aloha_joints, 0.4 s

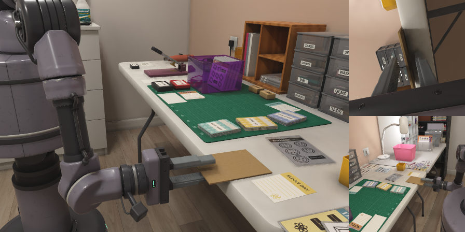R joints 76 96 69 74 104 -108, 404 -454 744, 100 -4 0, 0 0 -100, 30. Torso joints 108. Camera 142 -926 1075, 33 87 -37, 94 -35 2
[1.321, 1.670, 1.202, 1.288, 1.807, -1.883, 0.27, 0.108]

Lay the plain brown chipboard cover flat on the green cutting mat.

[1.320, 1.666, 1.209, 1.291, 1.804, -1.883, 0.00, 0.108]
